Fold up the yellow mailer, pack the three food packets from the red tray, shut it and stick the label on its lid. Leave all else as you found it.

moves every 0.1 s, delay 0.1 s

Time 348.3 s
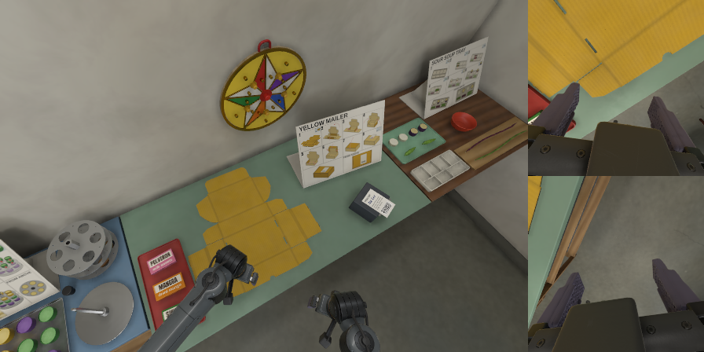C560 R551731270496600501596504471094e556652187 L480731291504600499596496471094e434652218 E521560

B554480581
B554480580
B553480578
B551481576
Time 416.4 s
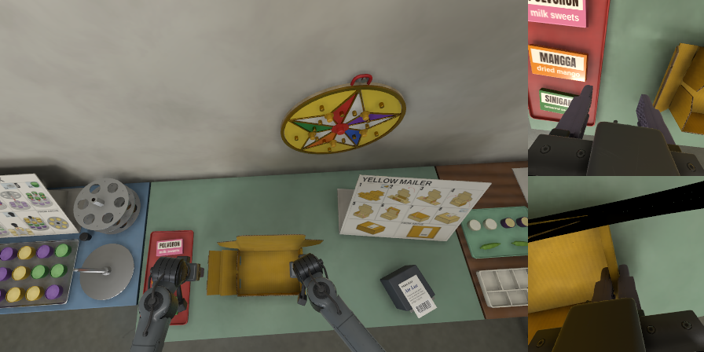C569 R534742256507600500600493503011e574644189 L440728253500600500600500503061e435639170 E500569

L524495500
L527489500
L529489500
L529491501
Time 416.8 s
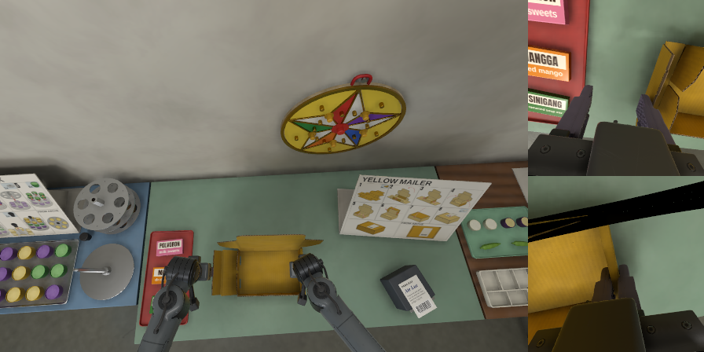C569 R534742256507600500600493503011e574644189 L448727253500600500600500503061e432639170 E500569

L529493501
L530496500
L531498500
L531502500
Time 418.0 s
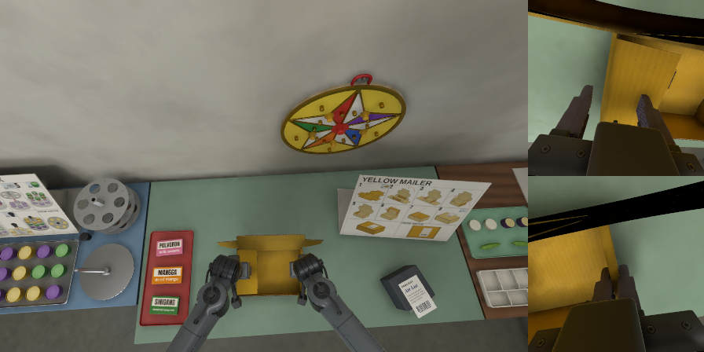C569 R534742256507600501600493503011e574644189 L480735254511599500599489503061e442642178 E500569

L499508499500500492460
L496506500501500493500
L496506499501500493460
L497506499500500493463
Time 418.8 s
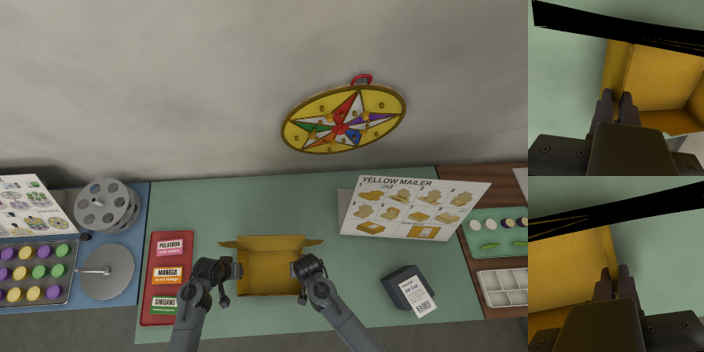C569 R534742256507600501600493503011e575644189 L478739254531595501595469503013e454640176 E500569

hold
hold
L501507499500500500504
L501509499
L501512499
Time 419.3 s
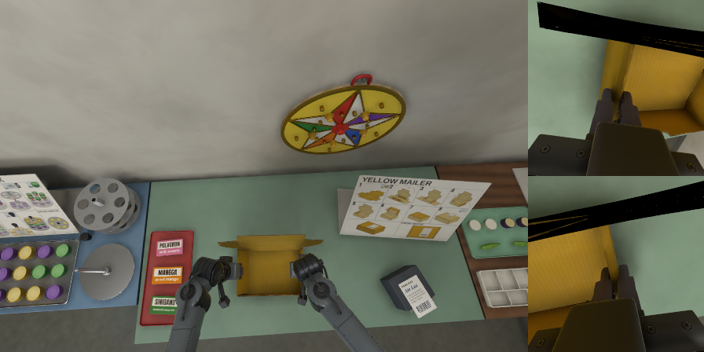C569 R534742256507600501600493503011e574644189 L478739254531595501595469502013e454640177 E500569

L501514499
L500514498499500501504
L500515498
L500515498
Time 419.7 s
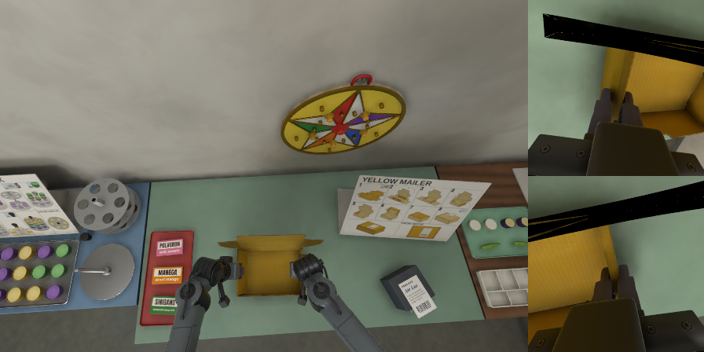C569 R534742256507600501600493503011e574644189 L478741254532595501595468502016e453641178 E500569

L500516498
L500517498
L500517498500500501504
L500516498500500500504
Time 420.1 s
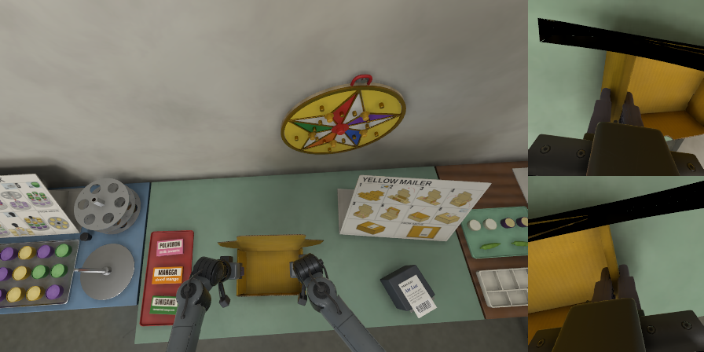C569 R534742256507600501600493503011e574645189 L478742254531595501595469502017e453641178 E500569

L500513498499500500504
hold
L499511498
hold
L498509498499500505500
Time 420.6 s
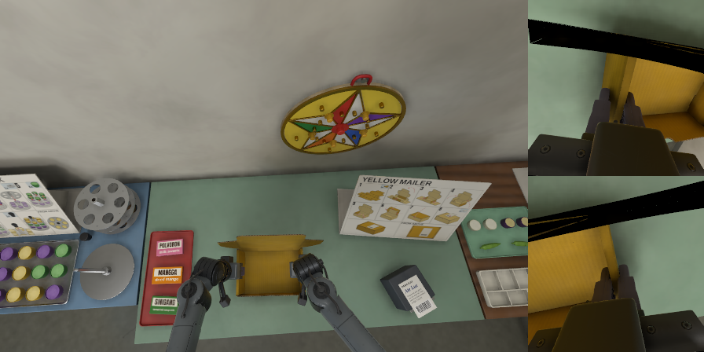C569 R534742256507600501600493503011e574644189 L478742254532595501595468502019e453641179 E500569

L498506498499500509500
L498503498499500511492
L498501498500500510510
L498501498500500506505
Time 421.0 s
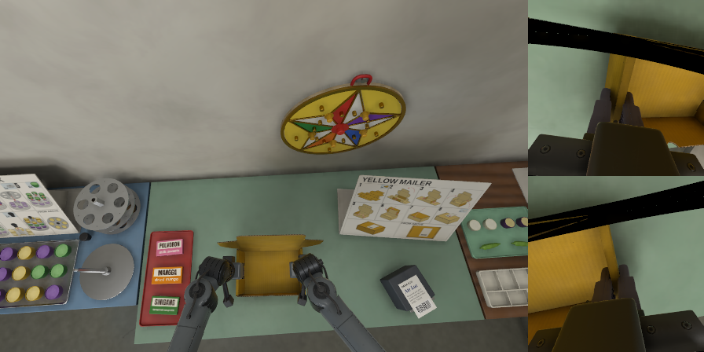C569 R534742256507600501600493503011e574644189 L478742254519598500598481503015e445642179 E500569

hold
hold
hold
hold
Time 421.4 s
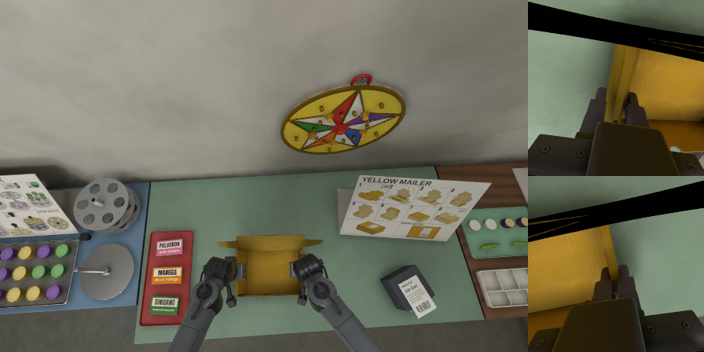C569 R534742256507600501600493503011e574644189 L477742254516599501599484503024e445642179 E500569

L499500500500500501500
L499499500500500507500
L498497500500500512500
L498495501499500514500
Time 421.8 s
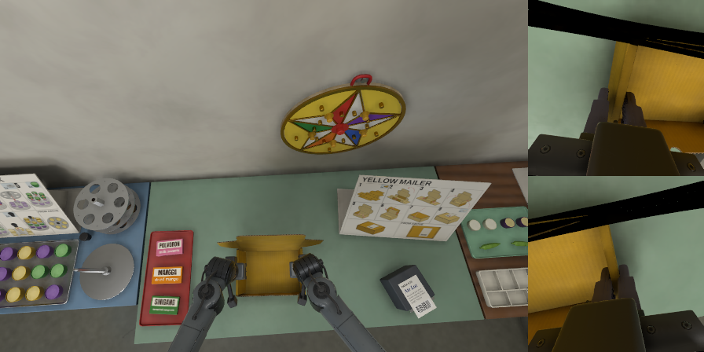C569 R534742256507600501600493503011e574644189 L477742254512599500599488503021e442643180 E500569

L497496500499500514500
L497498500500500509500
hold
L498500499500500501500
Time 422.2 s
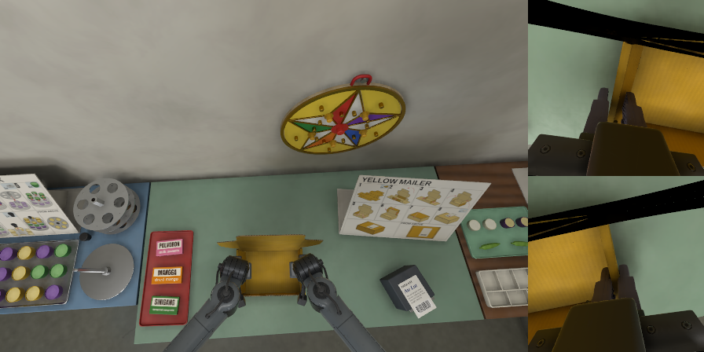C569 R534742256507600501600493503011e574644189 L477740254494600500600506503022e434645189 E500569

L499500499500500501492
hold
L499500500499500500492
hold
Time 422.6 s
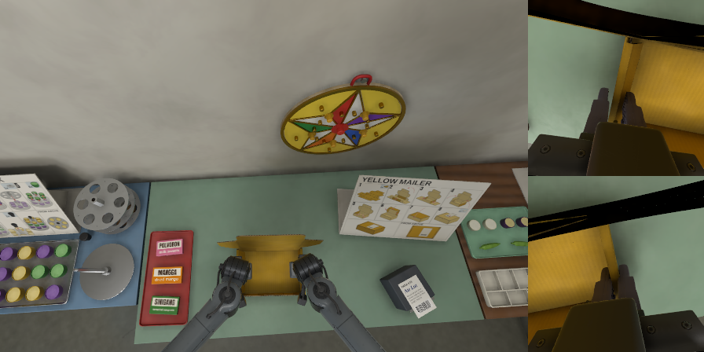C569 R534742256507600501600493503011e574644189 L476740254493600500600507503022e434645189 E500569

L498501499500500500493
L498501499500500500494
L498500500500500500495
hold
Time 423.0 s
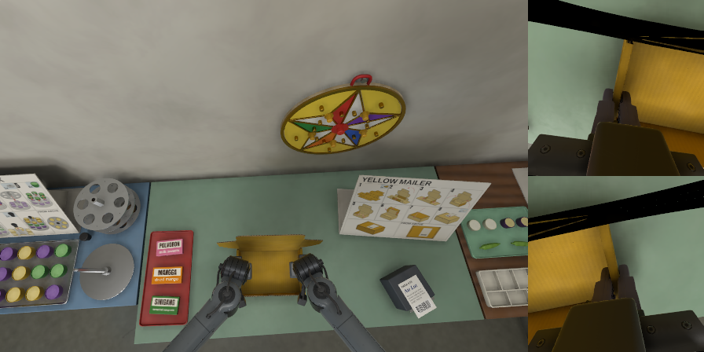C569 R534742256506600501600494503011e574644189 L477740254494600500600506503009e434645188 E500569

hold
L498503500500500501496
L499505500
L499507500
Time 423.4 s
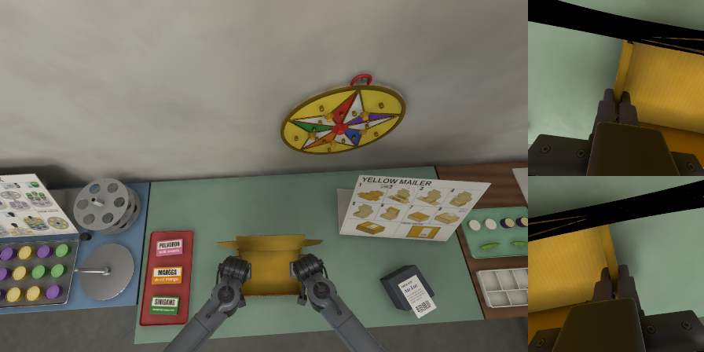C569 R534742256507600501600493503011e574644189 L477741254494600500600506503009e434645188 E500569

L499510500500500500500
L499512500
L499513499
L499514499
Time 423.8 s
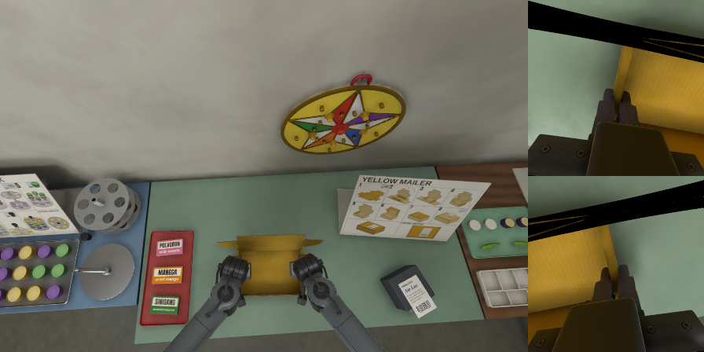C569 R534742256507600501600493503011e574644189 L477742254495600500600505503010e435645188 E500569

L499515499
L499515499500500503500
L498515499500500507500
L498515499500500506500
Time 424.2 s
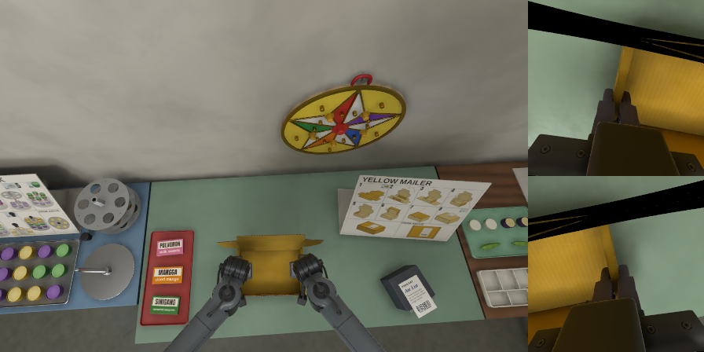C569 R534742256507600501600493503011e575644189 L477742254492600500600508503010e435646191 E500569

hold
hold
L499512499500500500500
R502502499 L499508499500500498500
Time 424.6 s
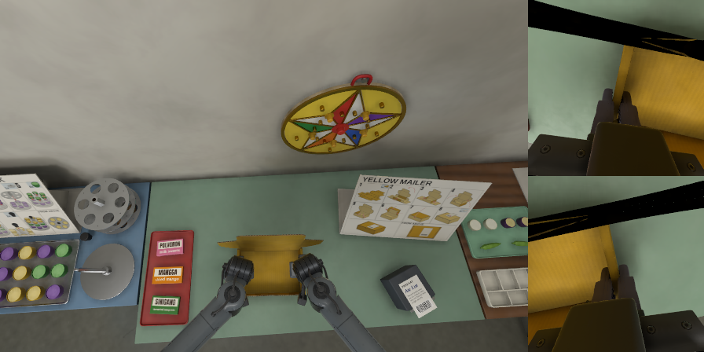C569 R534742256507600501600493503011e575644189 L476742254490599500599510503011e434646192 E500569

R502501499 L500505499500500497500
R501500499500500500510 L500502499500500498510
L500501499
R501500499
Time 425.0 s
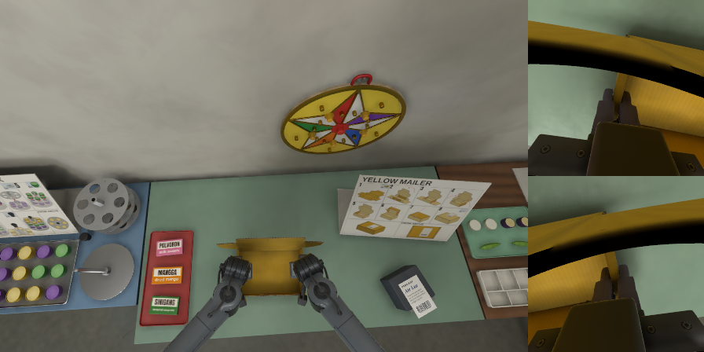C569 R534742255506600501600494503011e574644188 L477742254493600500600507503010e435645189 E500569

L499501500500500500500
hold
hold
R500499500 L501499500
